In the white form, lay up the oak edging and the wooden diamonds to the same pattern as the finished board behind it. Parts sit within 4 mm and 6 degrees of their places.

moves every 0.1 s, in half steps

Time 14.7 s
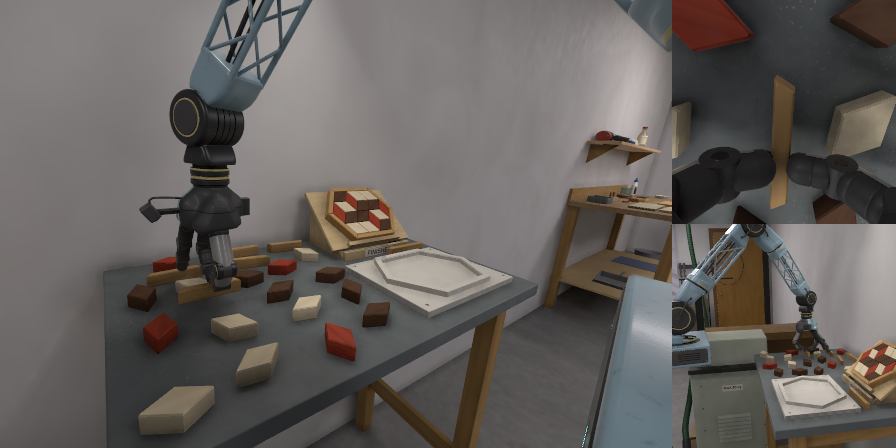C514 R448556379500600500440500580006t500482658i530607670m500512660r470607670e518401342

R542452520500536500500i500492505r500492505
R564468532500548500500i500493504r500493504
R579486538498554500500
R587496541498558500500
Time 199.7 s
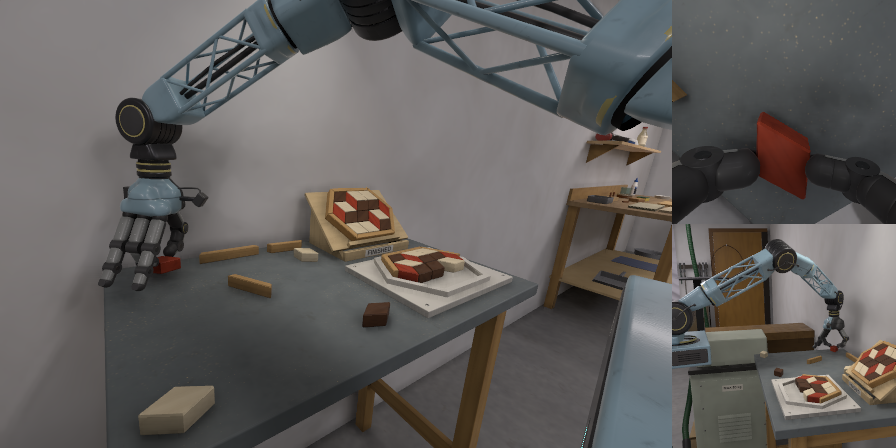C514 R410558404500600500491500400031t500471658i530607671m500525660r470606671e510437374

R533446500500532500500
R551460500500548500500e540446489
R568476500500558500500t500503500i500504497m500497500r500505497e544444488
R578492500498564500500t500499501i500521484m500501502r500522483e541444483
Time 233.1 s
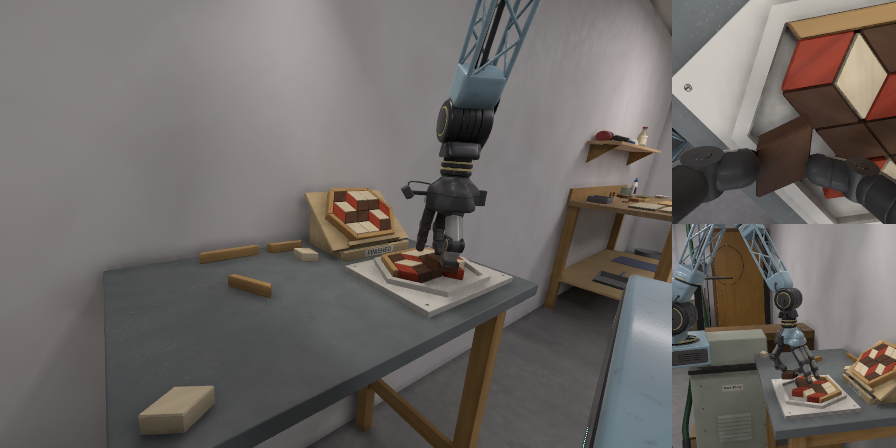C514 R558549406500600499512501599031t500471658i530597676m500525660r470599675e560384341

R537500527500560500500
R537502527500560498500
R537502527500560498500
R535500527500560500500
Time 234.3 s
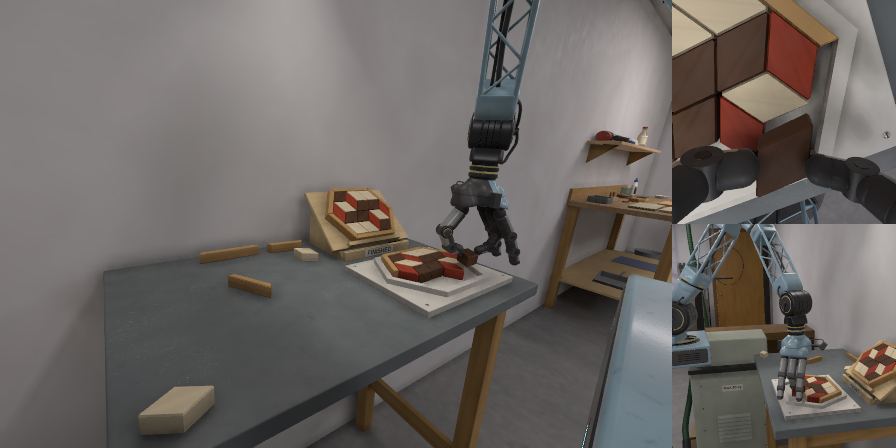C514 R580551423500600500599500516031t500471658i530597676m500525660r470599675e553393354

R503500503500506498500
hold
R500500500500500500500
hold
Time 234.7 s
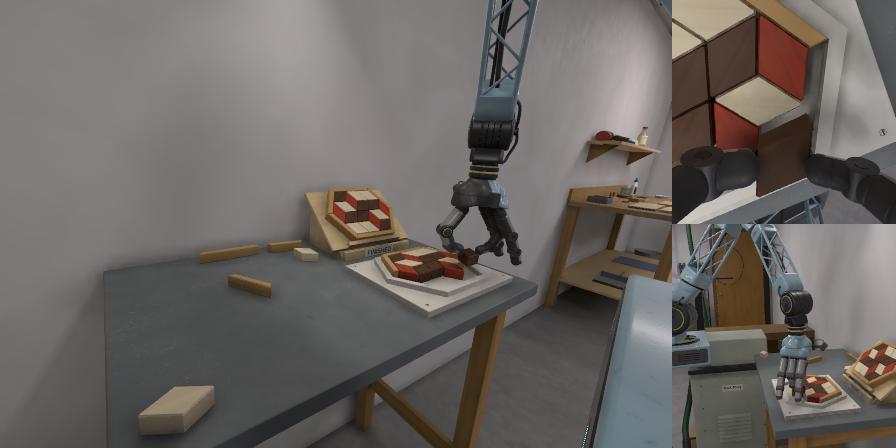C514 R581551424501600500599499511031t500471658i530597676m500525660r470599675e552393354

hold
R500504498502500500500i500500499m500495499r500500499
R500510498t500503499i500501499r500502499
R502518500501502502500i500503498m500496499r500502499
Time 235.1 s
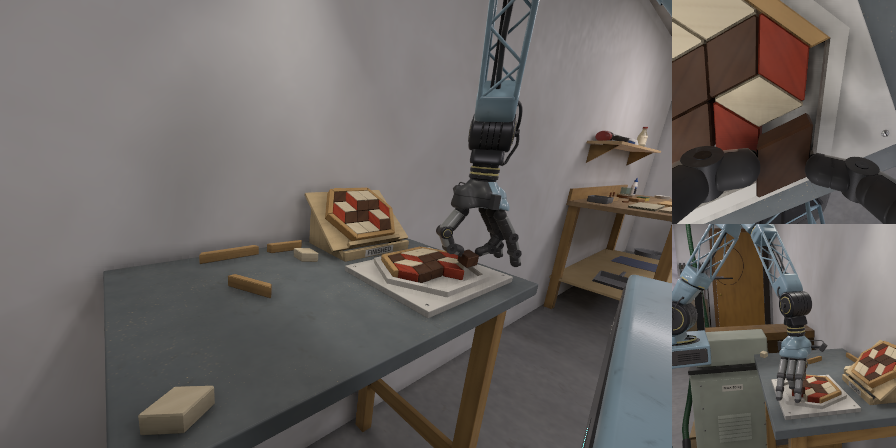C514 R581552423500600500599500511030t500471658i530596676m500525660r470599675e553393355

R500526502i500505498r500502499
R498526501i500505497r500502498
R496520499i500505497r500503498
R496512501i500504498r500504497
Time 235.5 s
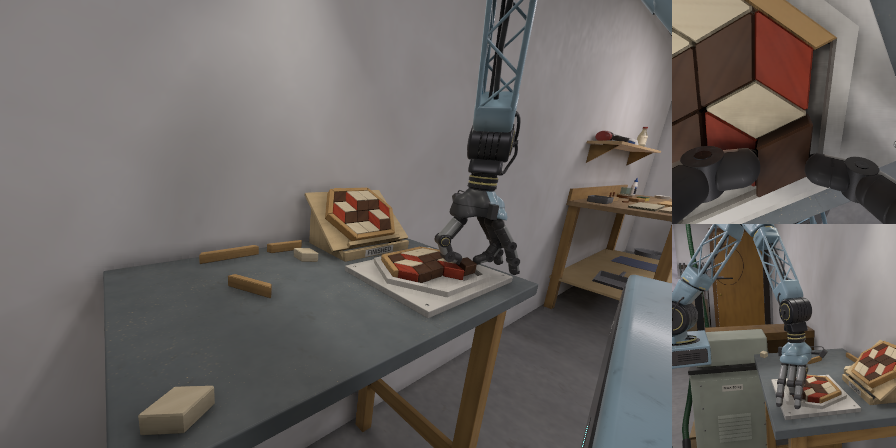C514 R581557424499600501599501511030t500471658i530602673m500525661r470602673e553395359

R495506503t500502499i500504498r500504498
hold
R498500500i500502499r500502499
Rr500501499
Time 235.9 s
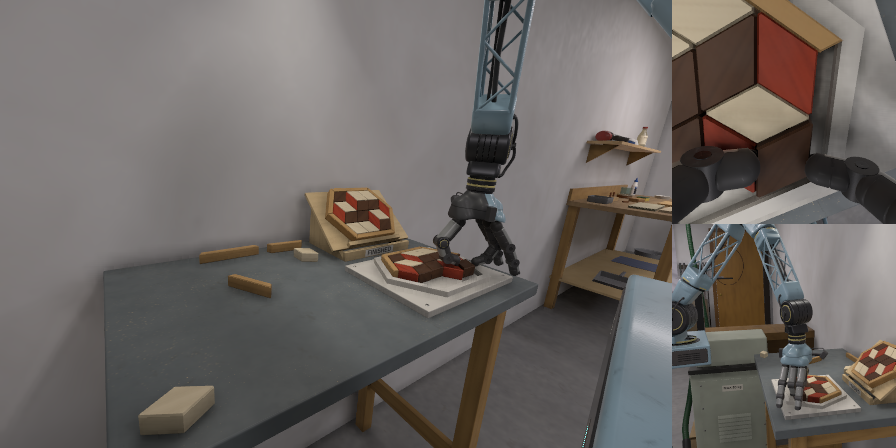C514 R580558424499600501599501511030t500471658i530606671m500525661r470606671e553396359

hold
R500500500m500497499
R500500500500498500500t500501500m500499500
Rt500499500m500501500r500500501
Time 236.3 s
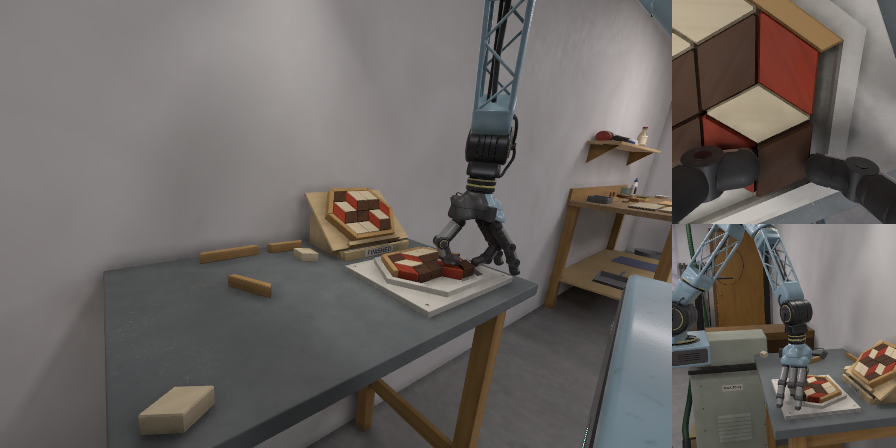C514 R580558424499600501599501511031t500471658i530607670m500525661r470607670e553396359

hold
Rt500498500i500501500m500502500r500501500
R500500500500502500500t500495500i500509494m500505500r500508494
R500498500t500497500i500512491r500511492
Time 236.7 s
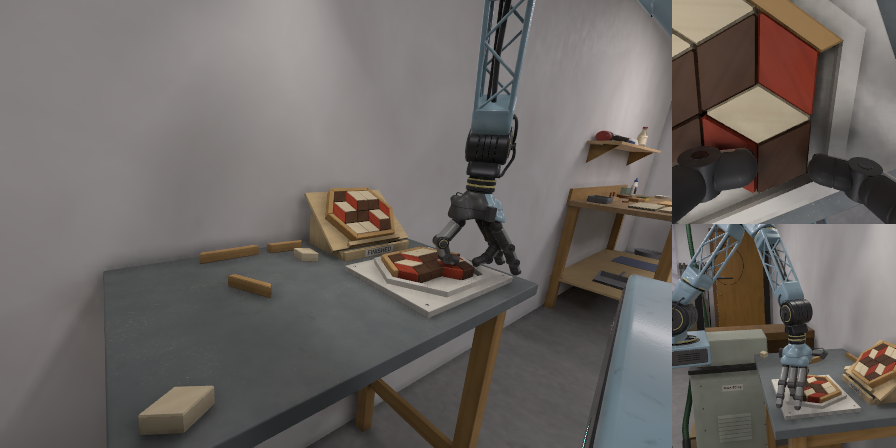C514 R580558424499600501599501511036t500469658i530612667m500528661r470611668e553396359

R500492500i500511492r500512491
R499484498i500509492r500510492
R490474489500496500500i500506495r500507494
R477470478500492500500i500503497
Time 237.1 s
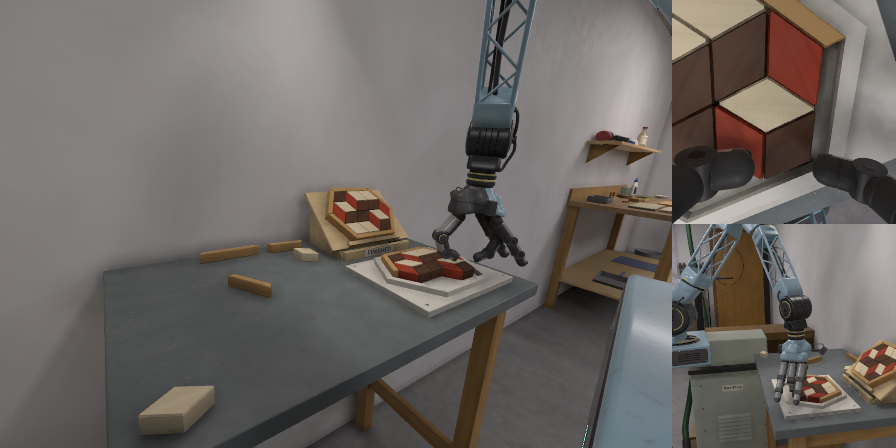C514 R579554422499600501599501513040t500467658i530620661m500530661r470623658e553394356

R454476460500484498500i500505496m500500499
R433486443500476498500r500501499
R418494429500468500500
R412498421498466500500i500501499
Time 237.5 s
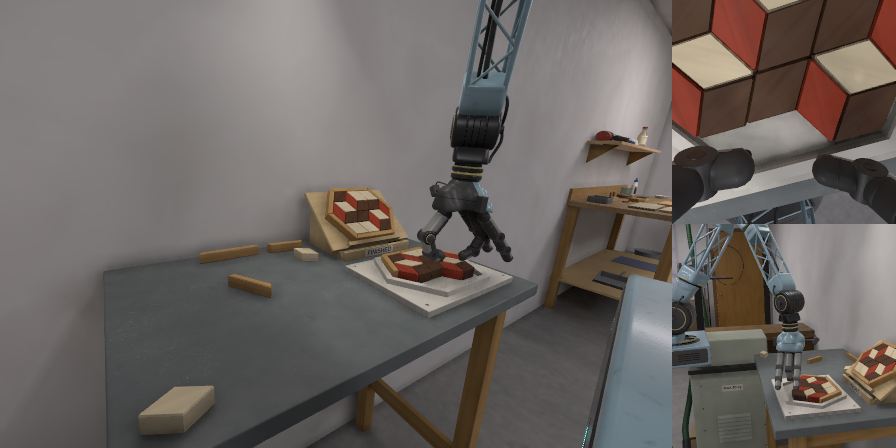C514 R564551409500600501595500532039t500467658i530625657m500530660r470624657e550388344

R408500420498466500500
R406502420498464500500
R408500418498464501500
R408500420500466502500
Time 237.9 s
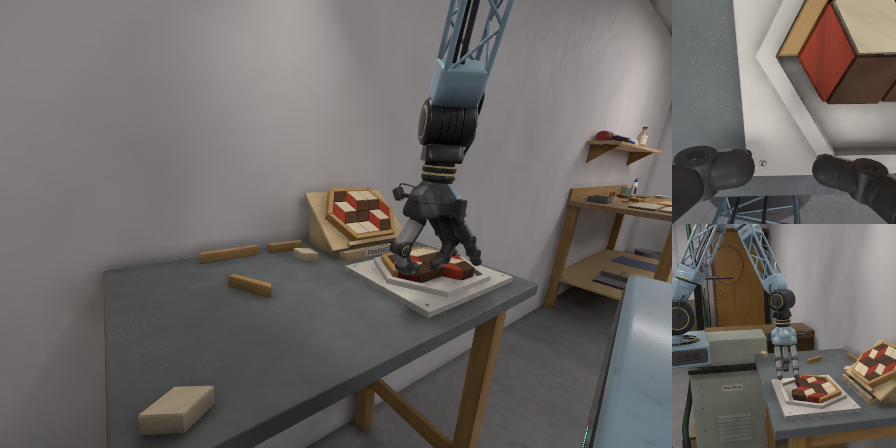C514 R543551392500600501583500556040t500467658i530624657m500530660r470624657e547383332

R408500420500466500500
R408500418498466500500
R408500420498466501500
R408500420498466501500
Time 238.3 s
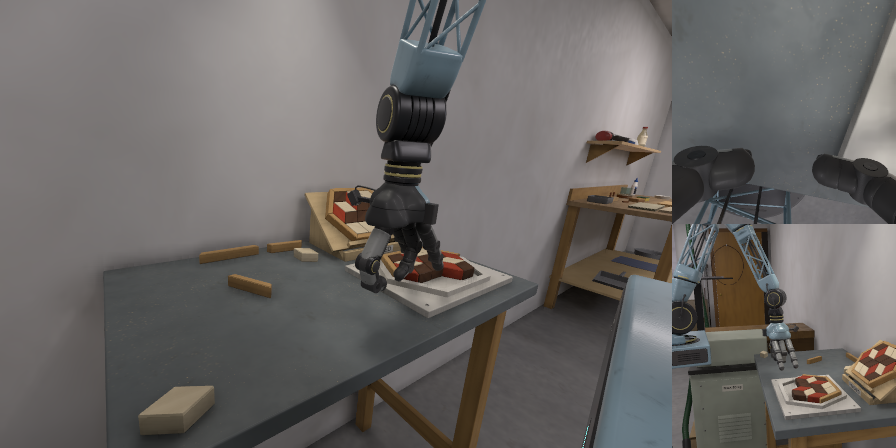C514 R523551374500600501566499575040t500467658i530624657m500530660r470624657e544381321

R408498420500464502500
R407498418500464502500
R408500418498466501500
R408500420498466500500
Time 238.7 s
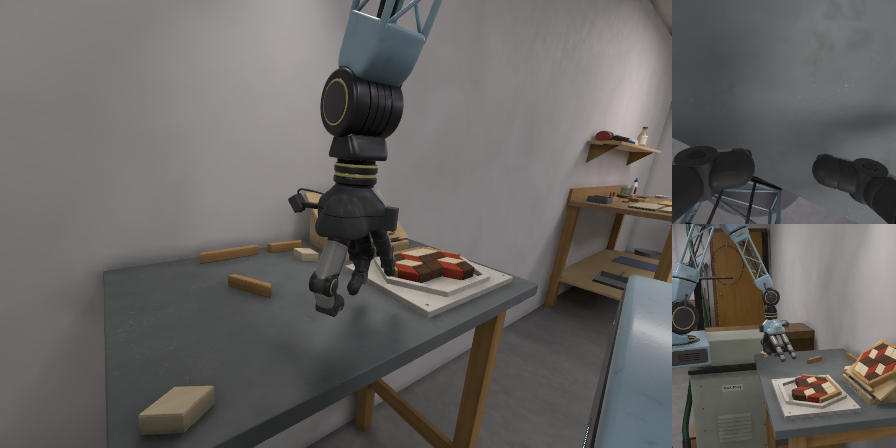C514 R503551356500600501543499590040t500467658i530624657m500530660r470624657e539381312

R408500420498466500500
R408500420500466502500
R408502420498466501500
R408502420498464501500
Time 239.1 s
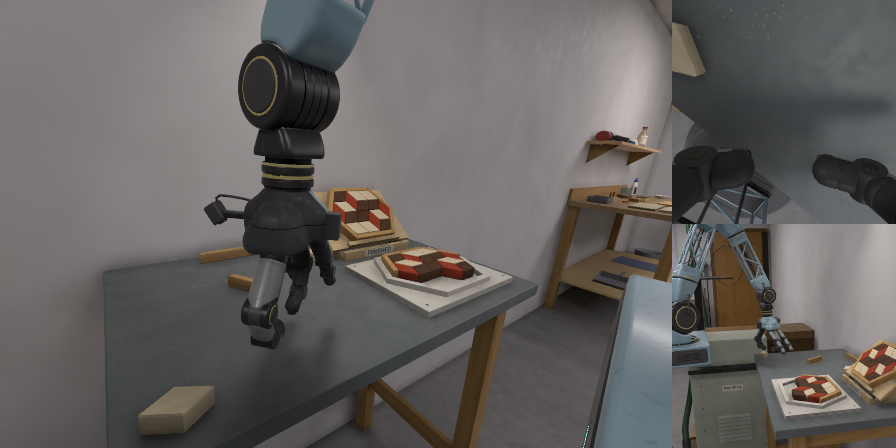C514 R483551339501600500518499598040t500467658i530624657m500530660r470624657e532382305

R408504420498464501500
R411506423500466502500
R425510435500472502500
R442512449498478501500
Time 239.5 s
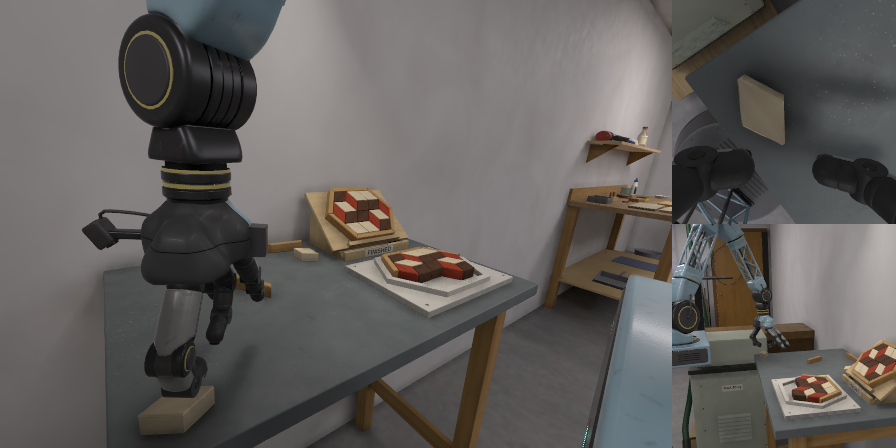C514 R467553325501600501496499600040t500467658i530624657m500530660r470624657e524385299

R464512469498486501500
R479508483500492502500
R490504491
hold
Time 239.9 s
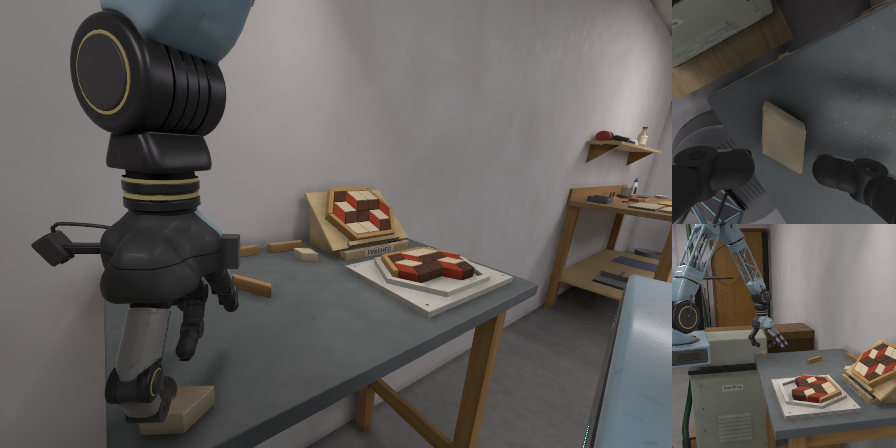C514 R461555319500600500488500599040t500467658i530624657m500530660r470624657e520387298

hold
hold
R500512500
R500528500500498500500
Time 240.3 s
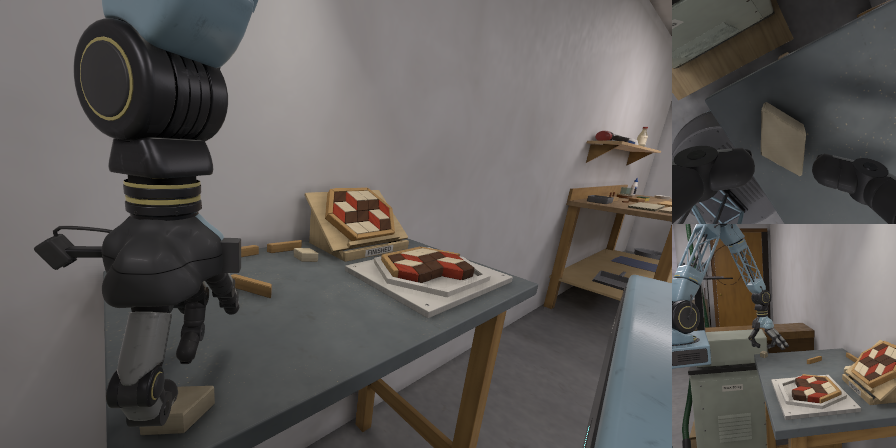C514 R461557319500600500489500599040t500467658i530624657m500530660r470624657e519388298

R500534502
R500530502
R502520500
R500512500
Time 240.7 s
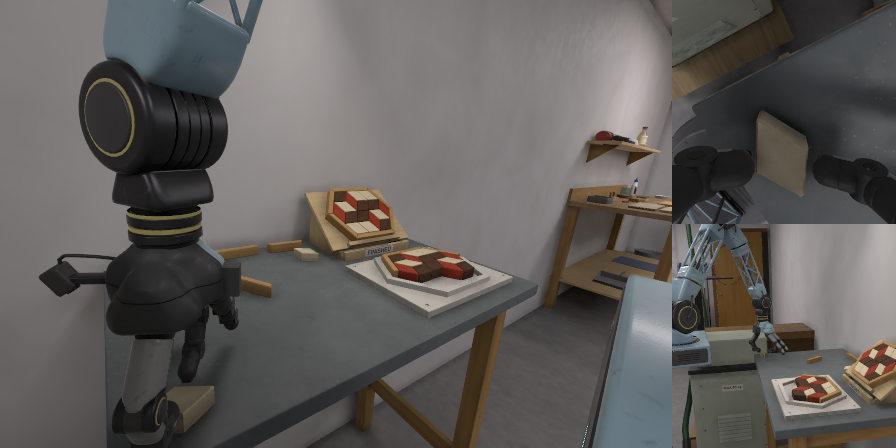C514 R461562320500600500488500599040t500467658i530624657m500530660r470624657e514391300

hold
R500502500
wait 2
Rt500502500m500499500
Rt500506500m500495500
Rt500509500m500492500
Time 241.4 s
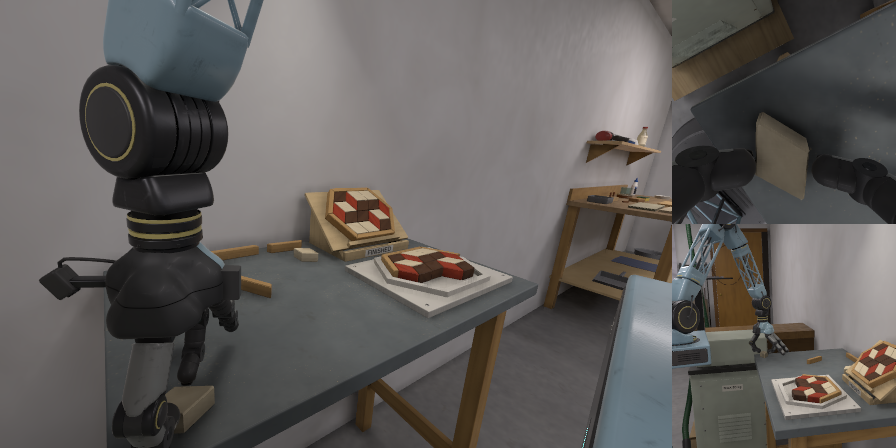C514 R461563320500600500488500599036t500469658i530624657m500529660r470624657e513392300

Rt500510500m500490500
Rt500500499i500499501m500499499r500499501
Rt500501498i500495504m500495497r500493506
R500500500t500501497i500493506m500494496
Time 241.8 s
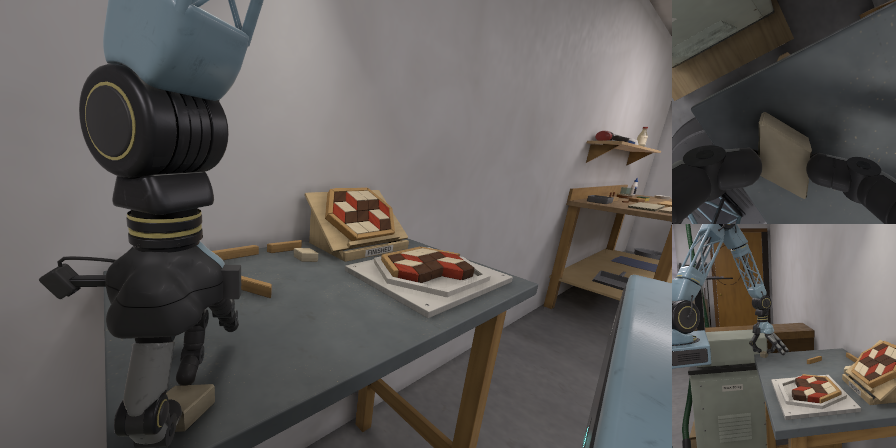C514 R461563320500600500488500599031t500472659i530624658m500526661r470624658e513392300

R500492500t500504498i500493506m500493498r500492506
R502482500i500492506m500494498r500492506
R502468500i500492506r500492506
R505454503500496500500i500492506r500492505
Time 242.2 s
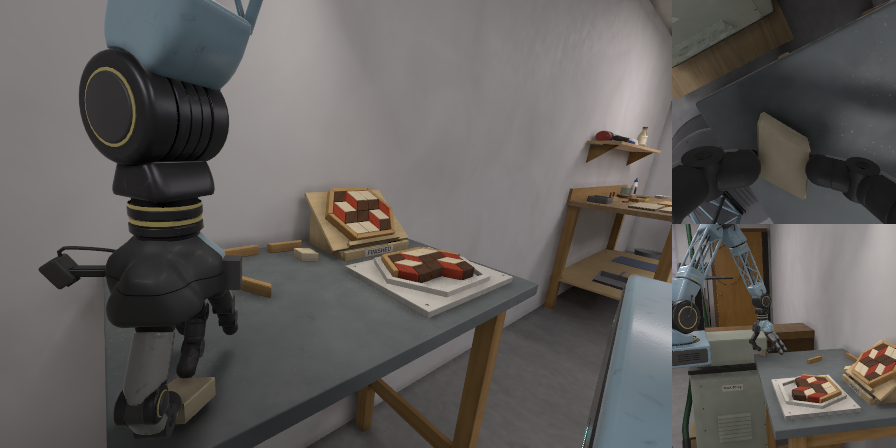C514 R461560320500600500488500599030t500472658i530615665m500525660r470614665e516389299

R522446520500482500500i500492505r500492505
R544450539500464500500r500492505
R565468557500452498500i500497502r500492505
R576488568500446498500i500495503r500492504
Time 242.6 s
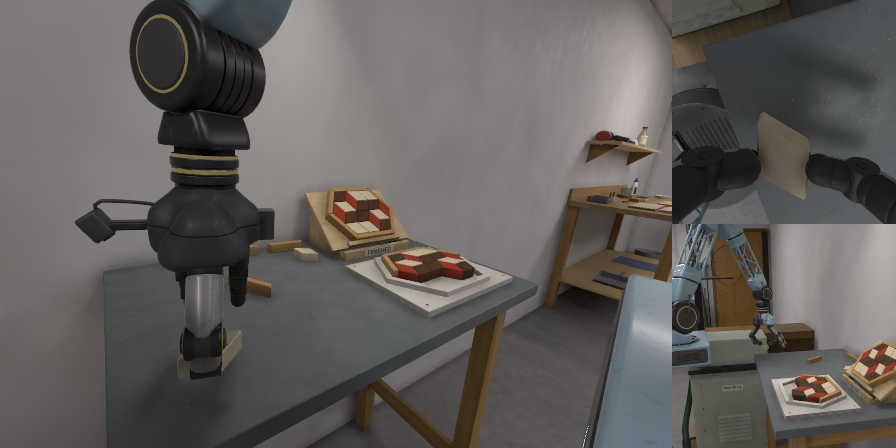C514 R468550325500600500469500595030t500472658i530606671m500525660r470604672e529383303

R576498568500446498500
R574500567500448500500i500498501r500496502
R573500565500448500500i500499501r500496501
R573500565500450498500
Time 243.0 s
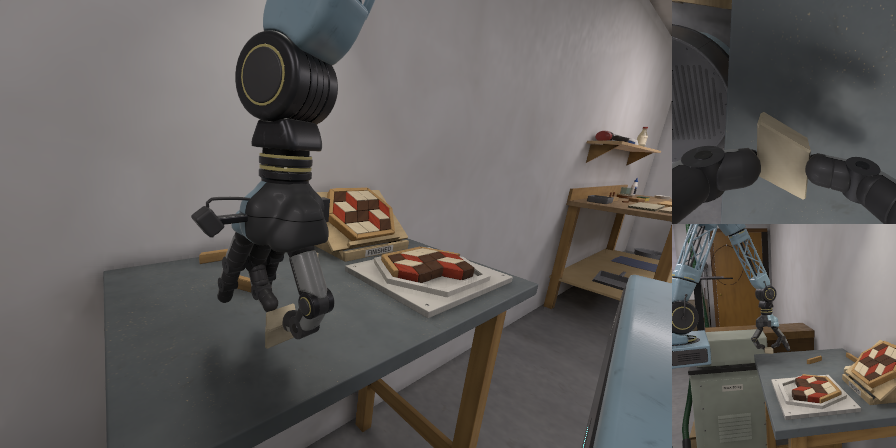C514 R486549342499600500430500572030t500472658i530603673m500525660r470596676e539380312

R571500562500452498500
R570500560500452498500i500502498
R568500559500452498500i500504497
R568500560502454499500i500502498
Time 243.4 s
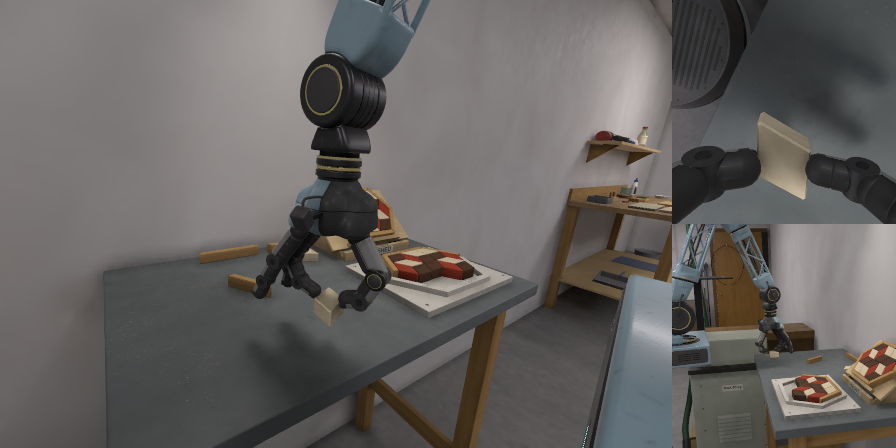C514 R501549355500600499409500542030t500472658i530603673m500525660r470594676e548379320

R568500559502454499500i500497501
R568500559500454498500
R568500561500452498500i500494503
R568500561500452498500i500494503
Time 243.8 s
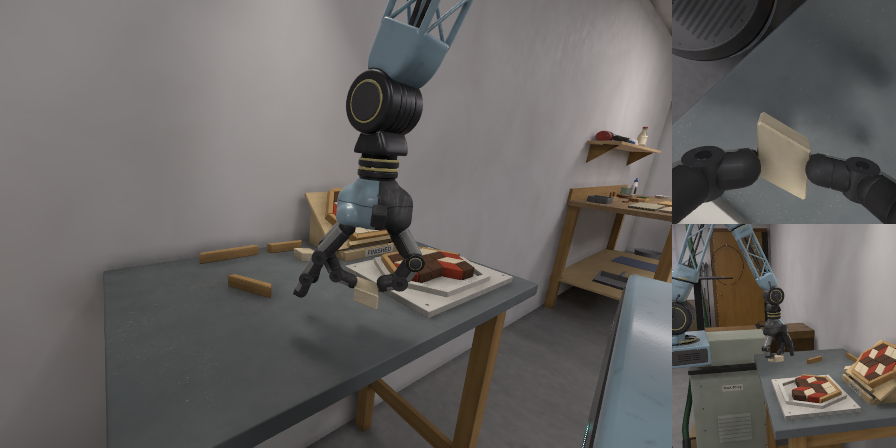C514 R516549368500600500400500507030t500472658i530600674m500525660r470594676e556379326

R568498559500454500500
R568500559502454500500
R570500560502452499500
R570500560500452498500
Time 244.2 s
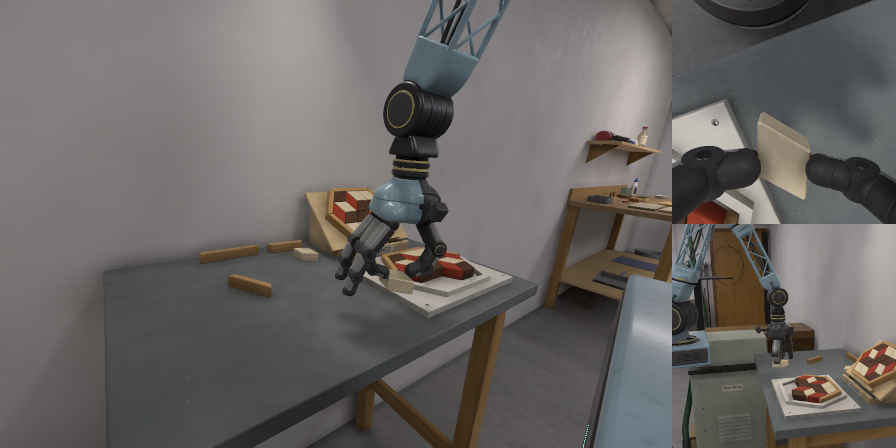C514 R531549381500600500404500471030t500472658i530596676m500525660r470594676e564380332

R569500562500452498500
R571500564502450499500
R573500563502448499500
R577500566500448498500
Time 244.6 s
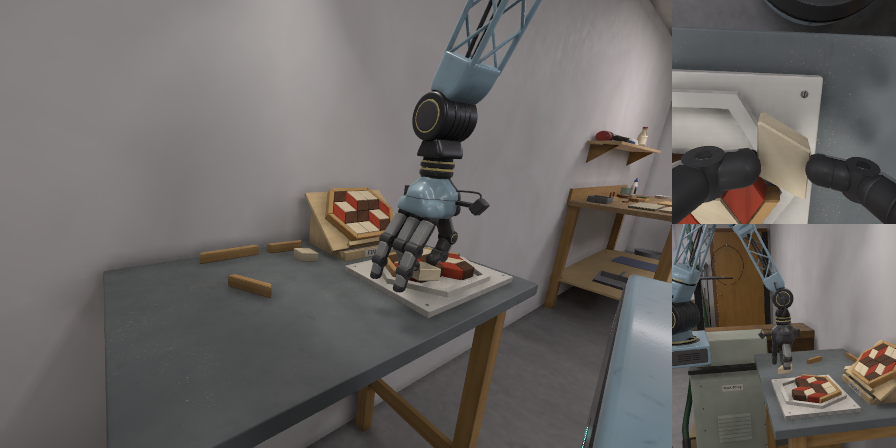C514 R545549393500600500419500442030t500472658i530596676m500525660r470594676e574382339

R580502569500446498500
R573504565500448500500
R561504554500458500500
R546506540502468499500
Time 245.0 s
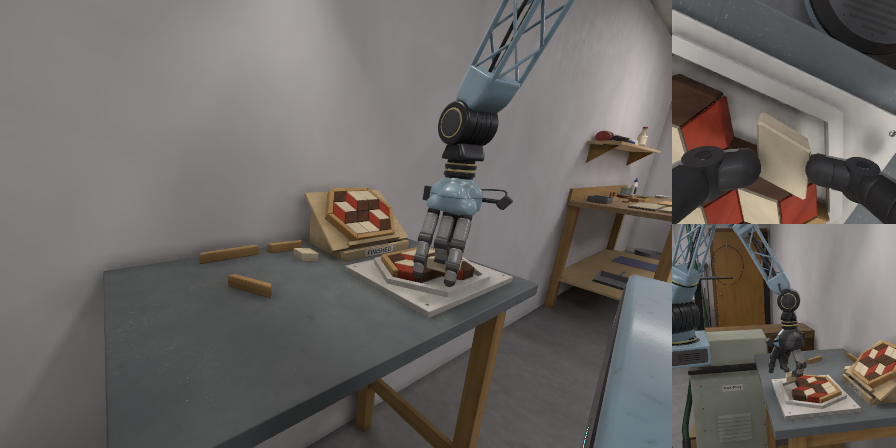C514 R562550409499600499450499413030t500472658i530596676m500525660r470594676e585385347

R529504525502480499500
R515502514502490499500
R507500506
hold
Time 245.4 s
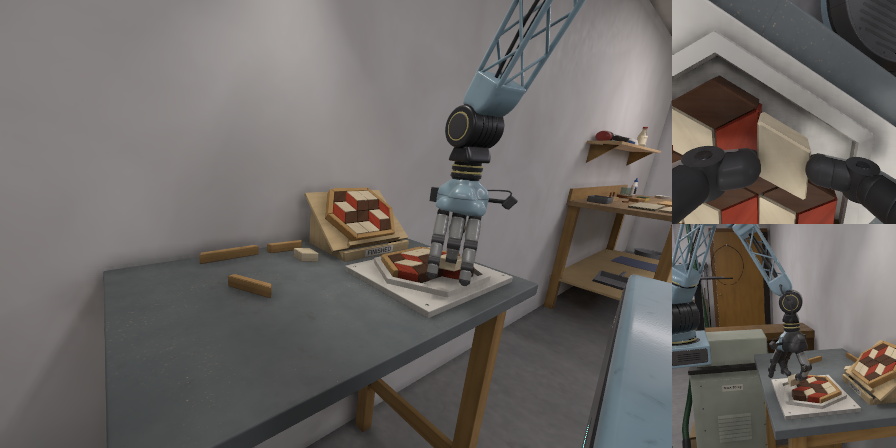C514 R567551413500600500460500409030t500472658i530596676m500525660r470594676e588386349

R500500500500500500500
hold
hold
R499502498497500497500
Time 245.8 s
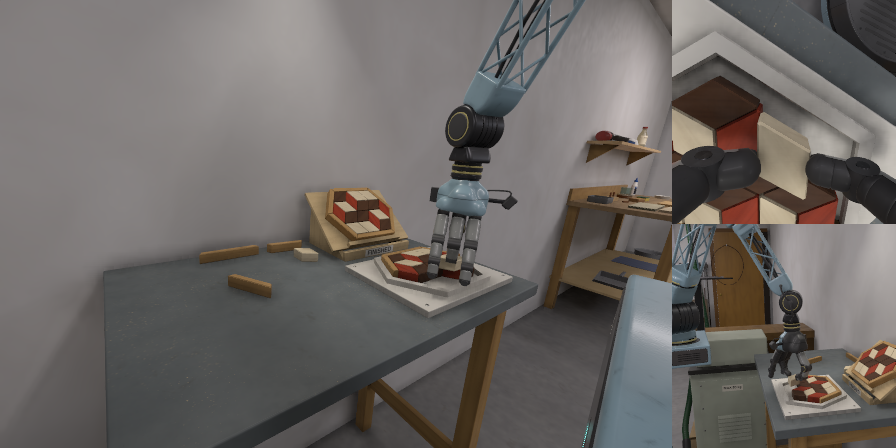C514 R567551413500600500460500408030t500472658i530596676m500525660r470594676e588386349

R498508500495500495500t500504498m500495498r500501500
R498518501i500501499m500496498r500503499
R500524500t500503499i500503498m500496499r500505498
R502522500i500505497r500506498
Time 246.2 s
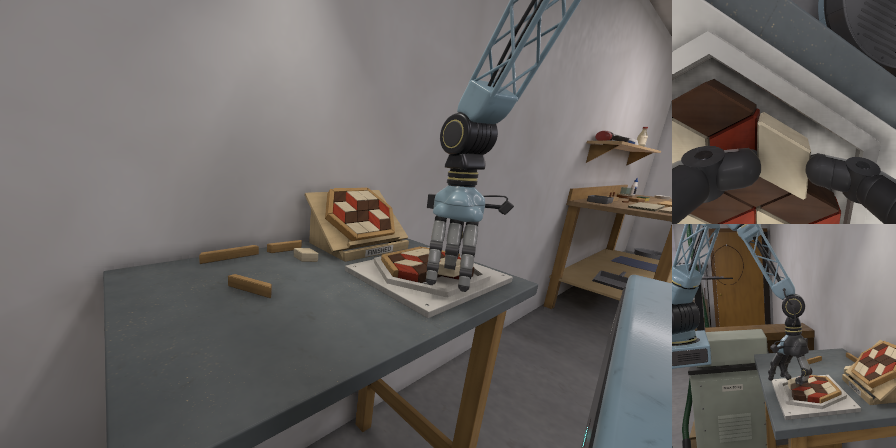C514 R567554413502600498460499408030t500472658i530597675m500525660r470597675e587388353

R500520502i500506497r500506497
R499514504i500506497r500505498
R499508506i500505498r500504498
Ri500504498m500497499r500503498
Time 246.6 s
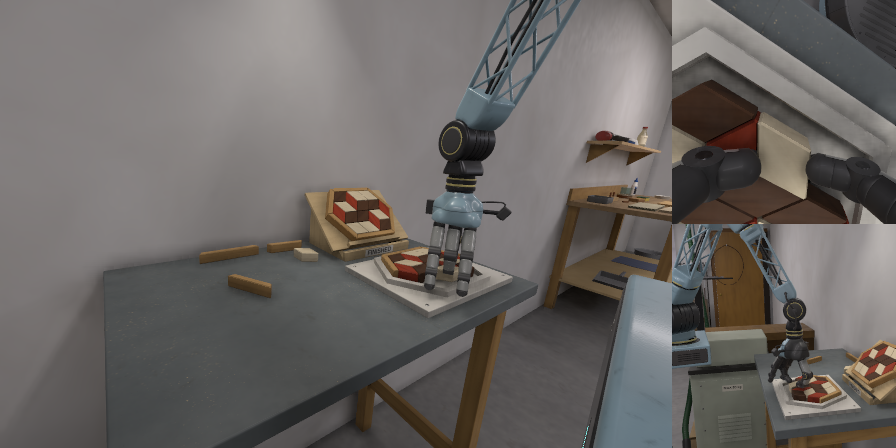C514 R566558414502600498460499409030t500472658i530605671m500526660r470604672e587390356

hold
Rr500502499
Ri500501499r500502499
Rt500502499
Rt500501500m500499500r500499500
Rt500499500i500500501m500501500r500498501
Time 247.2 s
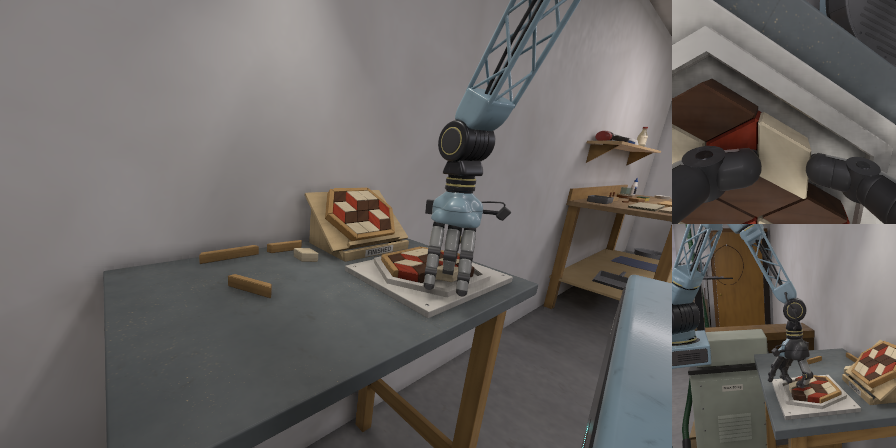C514 R566558414502600498460499408030t500472658i530606670m500526661r470606671e586390356

hold
Rt500498500i500499501m500502500
Rt500495500i500508494m500504500r500509494
R500498500t500496500i500511492r500514490
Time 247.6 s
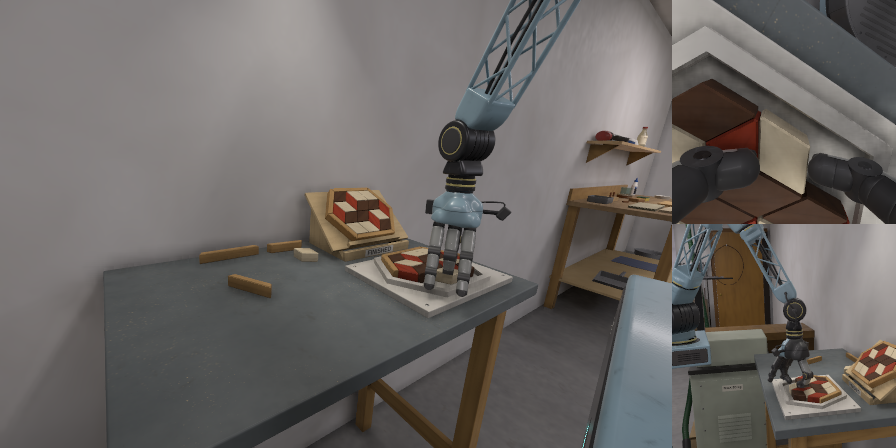C514 R566557414502600498460499408034t500470658i530607670m500528661r470606670e586390356

R500492500i500513490r500514490
R500484500i500511492r500510492
R498466500500498500500i500508494r500507495
R494450499500494500500r500505496
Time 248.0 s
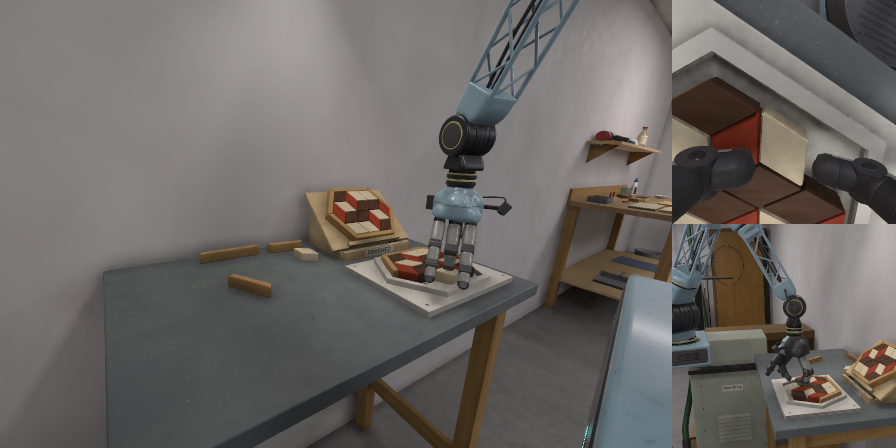C514 R566554414502600498460499408039t500468658i530623659m500530661r470622659e587388353

R479432493499488498500i500502498
R460426488499482496500r500501499
R425446478501476496500
R398472469500474498500i500503497
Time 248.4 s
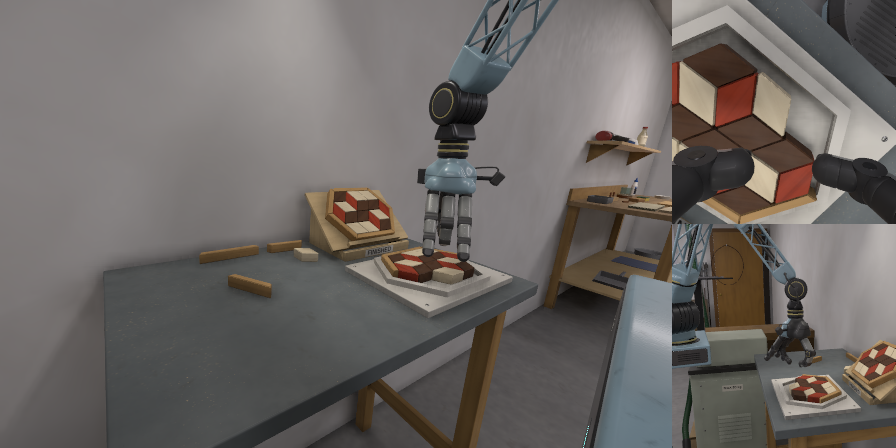C514 R557540411505600499472500404040t500467658i530622659m500530661r470624657e584383342

R381490472499474496500
R378498477499474496500
R377502491499472498500
R381500508499472498500
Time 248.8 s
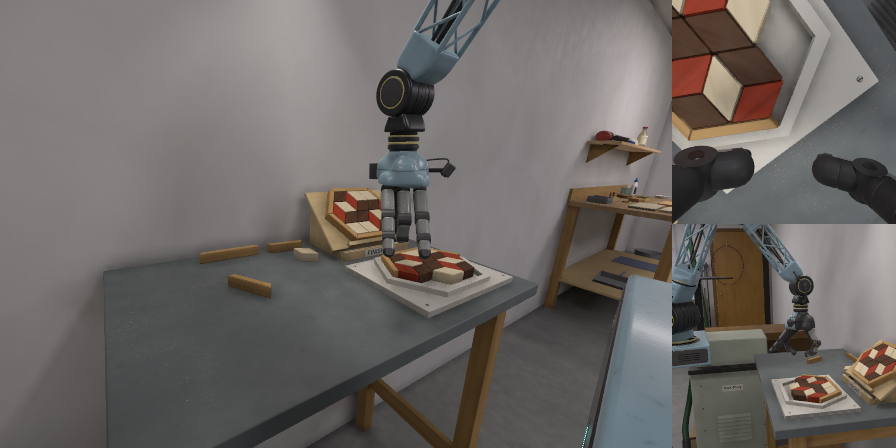C514 R531538406508600500493501400040t500467658i530622659m500530661r470625657e574384344

R385500532500474498500
R391500552500476498500
R399500570500482498500
R408502583500490498500
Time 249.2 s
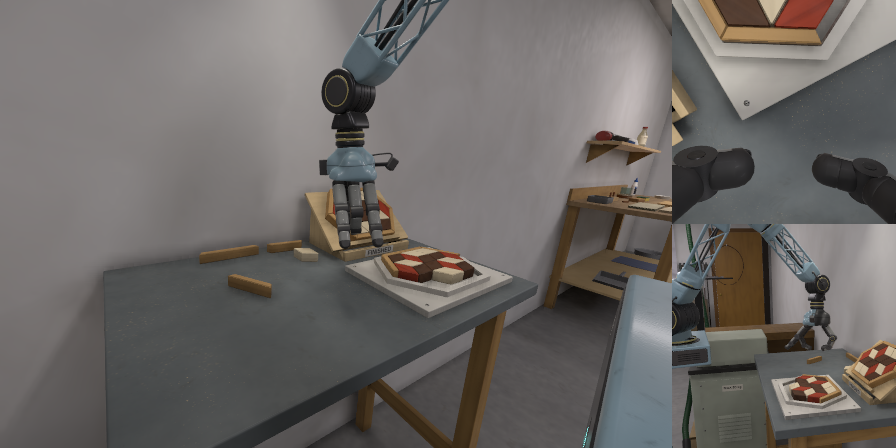C514 R510538415510599501509500400040t500467658i530622659m500530661r470625657e564392357

R415504589500496500500
R421510590
R425524589
R431540580
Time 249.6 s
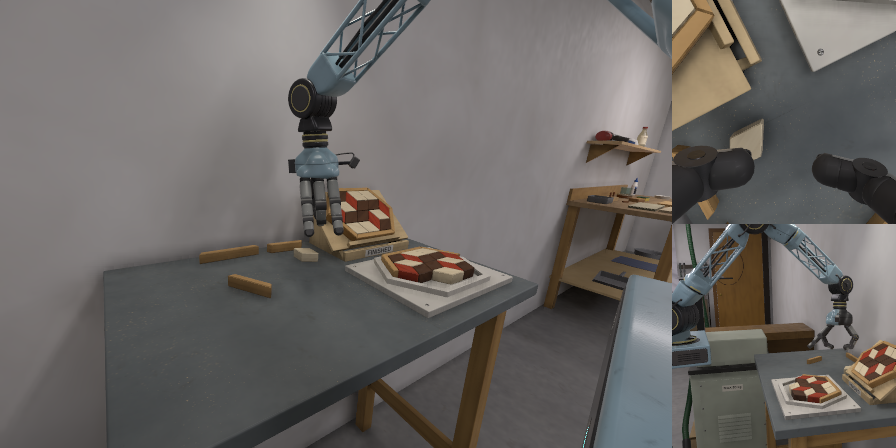C514 R489541436511599500512499401040t500467658i530622659m500530661r470625657e554406372

R456556553
R482562524
R496548507
R500530502
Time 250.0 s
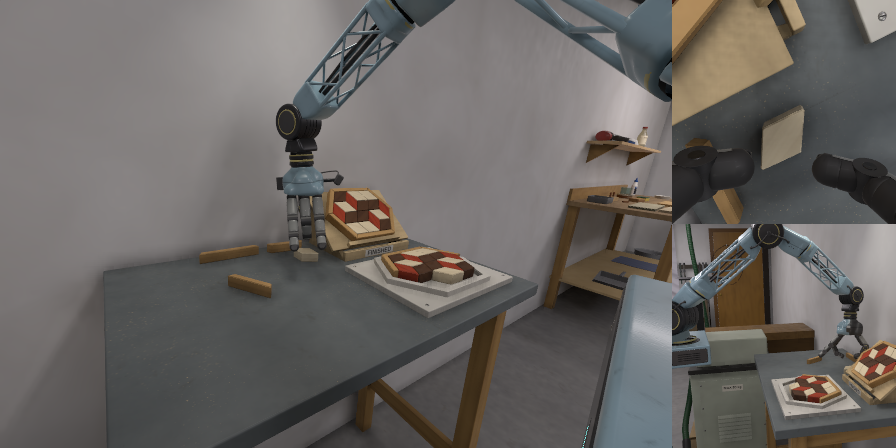C514 R483553444511599501512499401040t500467658i530622659m500530661r470625657e547417381

R500514500
R502504500
hold
hold
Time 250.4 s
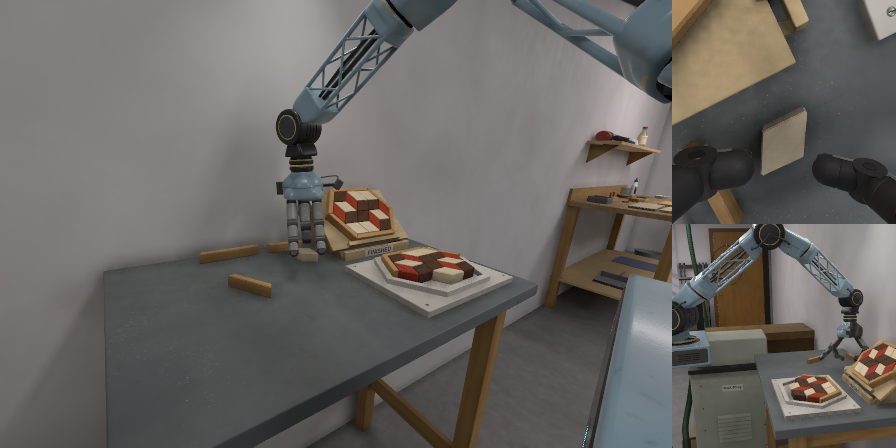C514 R483555444511599501512500401040t500467658i530622659m500530661r470625657e547417381

R500516498
R500532498
R500536500
R500530500
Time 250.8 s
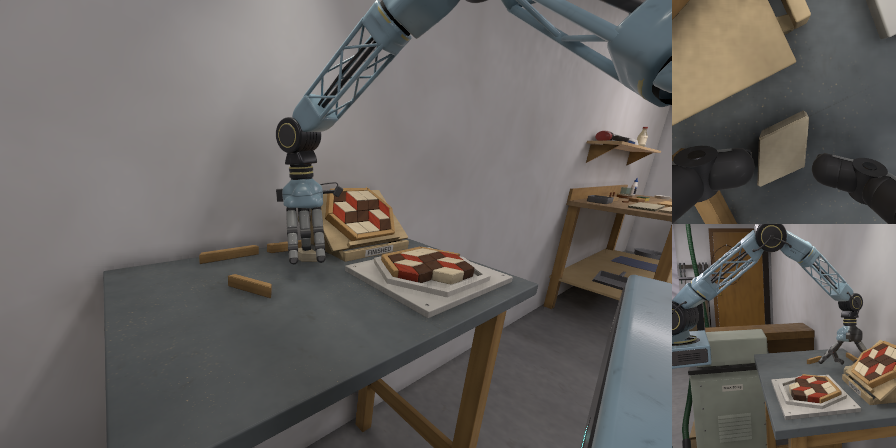C514 R483560444511599501512500401040t500467658i530622659m500530661r470625657e546420383

R500522498
R500514500
hold
hold
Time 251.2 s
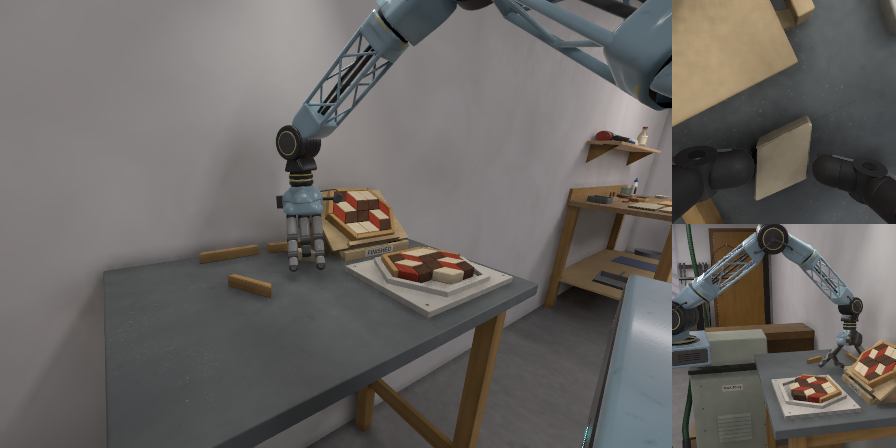C514 R483563443511599501512500401040t500467658i530622659m500530661r470625657e545422384

hold
Rt500504500i500503497m500496500
Rt500508500m500492500
Rt500511500m500489500
Rt500509500i500503497m500494500
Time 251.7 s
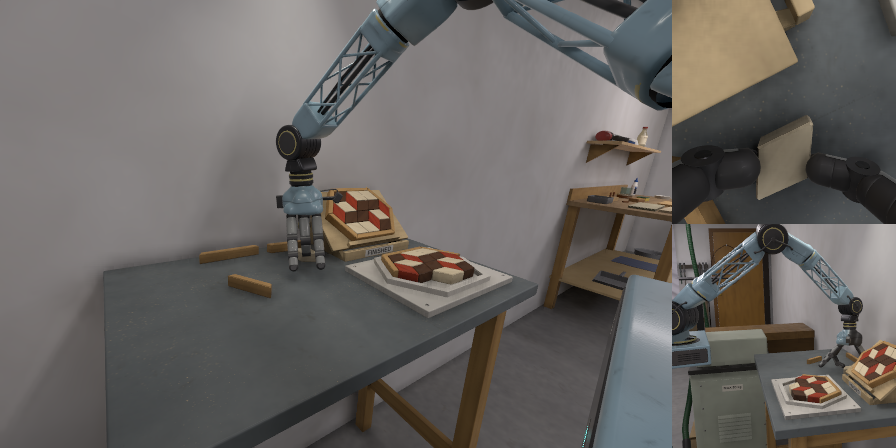C514 R483563444510599501512500401030t500472659i530621660m500526661r470625657e545422384

Rt500499499m500497498r500499501
Rt500500497i500500499m500493495r500494505
Rt500501497i500495504m500492495r500493506
Rt500504497i500493506m500492497r500492506
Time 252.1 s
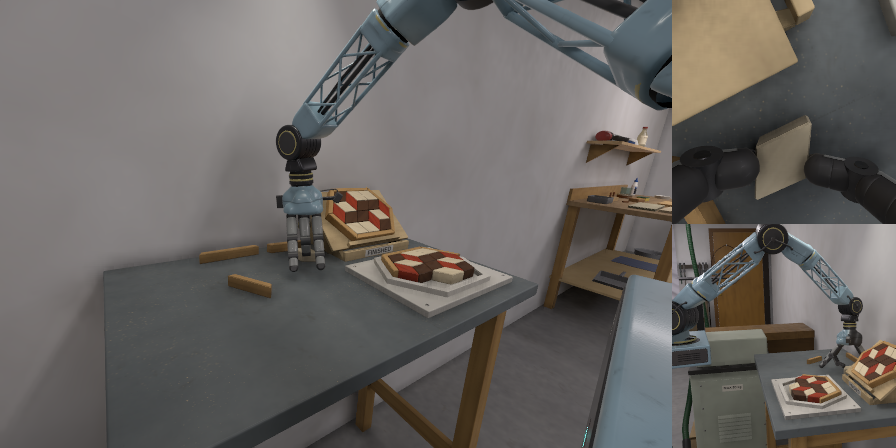C514 R483563443510599501512500401030t500470658i530617664m500524660r470620661e545422384

R500496500i500494505m500493498r500492506
R500488500i500495503r500492506
R500474498t500505498i500496503r500492505
R503456497i500498501r500492505
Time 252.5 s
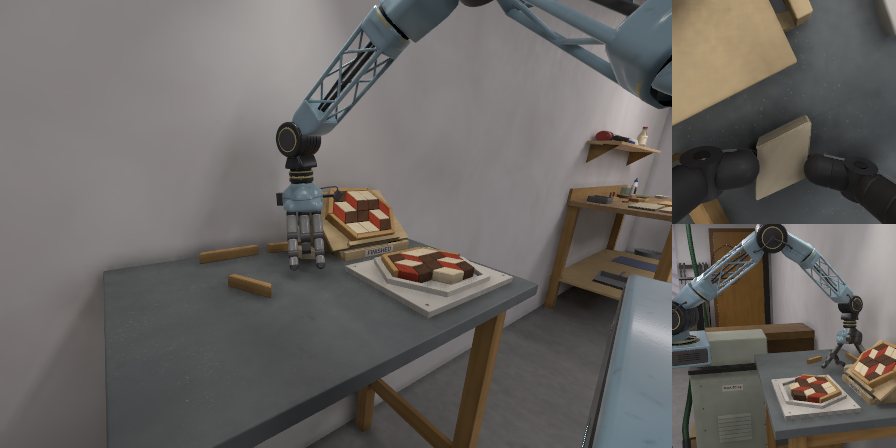C514 R483561443510599501512500401030t500471658i530607671m500524660r470611668e546420383

R512446482r500492505
R531444458r500492505
R550456430i500497502r500492505
R565478409i500495503r500493504
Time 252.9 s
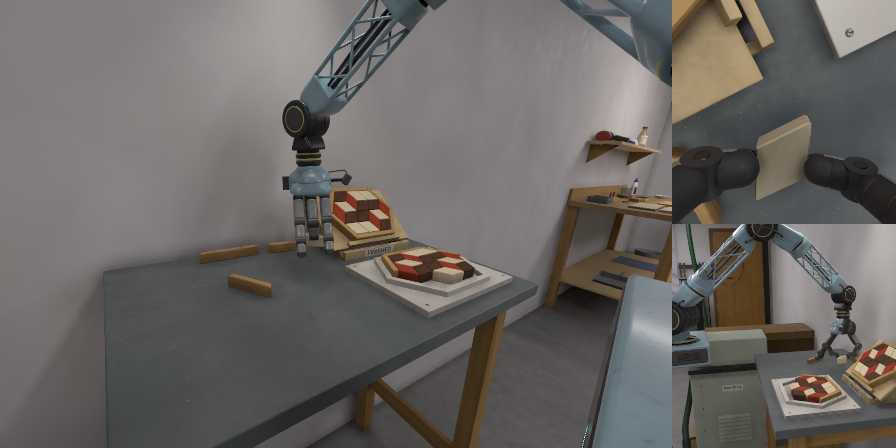C514 R489550435510599502512501401030t500471658i530607670m500524660r470601674e552409374

R572496398
R574500396498504500500
R563500416500518500500
R538500452504542501500i500498501
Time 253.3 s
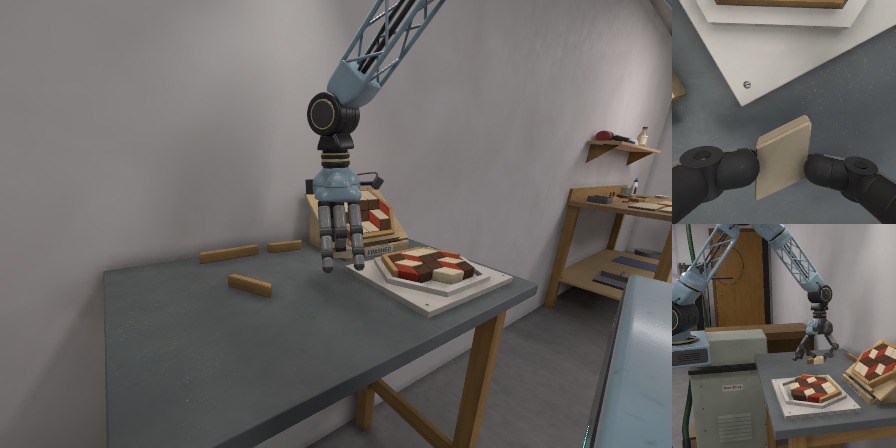C514 R505549414510599502506502400030t500471658i530603673m500524661r470597676e559396361

R518502478504558501500
R512500484504564501500
R516498485506564501500
R516500483506562501500
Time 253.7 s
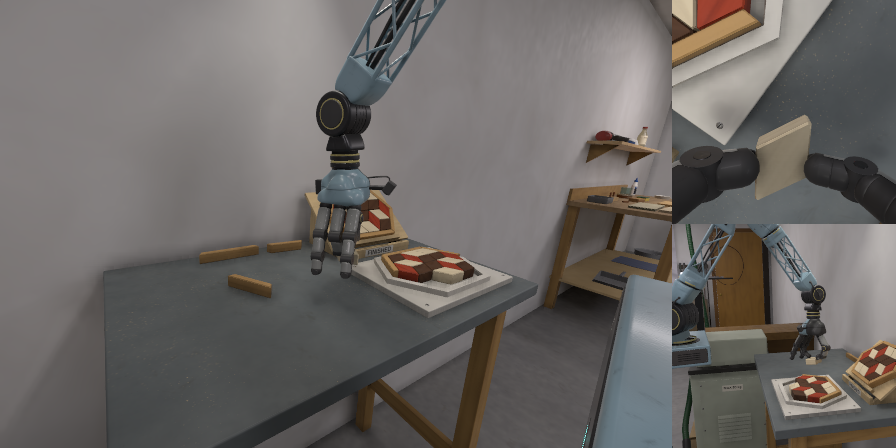C514 R508549410510600502461506408030t500471658i530601674m500524661r470597676e556392355

R516500483504562499500
R516500485506562499500i500498501
R516500485506562501500
R518500486506562501500
